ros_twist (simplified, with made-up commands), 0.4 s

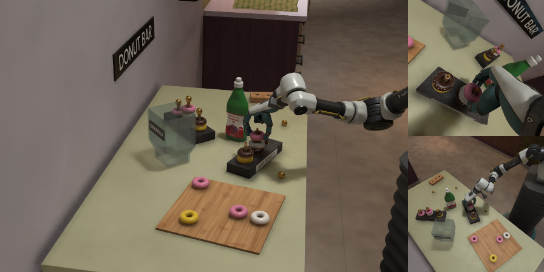R 454 -504 106, 1 -1 -100, 73 -69 2, 46, tips 15 15 124, 23 77 125, 6 76 125, -10 40 63, -21 39 57. Base. Camera 930 1124 935, -16 -88 -45, -99 17 1

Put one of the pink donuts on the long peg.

twist: {linear: {x: 0.001, y: 0.003, z: -0.018}, angular: {x: 0.00, y: 0.00, z: 0.00}}
gripper: {position: 0.051}
thumb: {thumb_x: 0.000, thumb_y: -0.016, thumb_z: 0.000}
index: {index_x: 0.001, index_y: 0.010, index_z: 0.001}
middle: {middle_x: 0.000, middle_y: 0.011, middle_z: 0.001}
ring: {ring_x: 0.000, ring_y: 0.000, ring_z: 0.000}
little: {little_x: 0.000, little_y: 0.000, little_z: 0.000}
cmd_vel: {linear: {x: 0.000, y: 0.000}, angular: {z: 0.000}}
